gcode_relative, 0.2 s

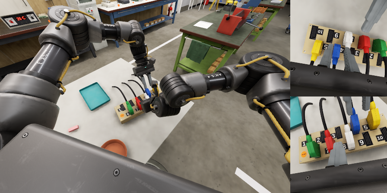R 437 116 119, 49 51 -71, 72 -70 0, 0. L 537 133 136, -35 -39 -85, -75 67 0, 27. Base. Head 17 52. Camera 122 23 573, 59 18 -78, 30 -95 0

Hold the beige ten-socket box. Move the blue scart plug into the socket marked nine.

T2 G91 G1 X-2.3 Y-0.6 Z0.5
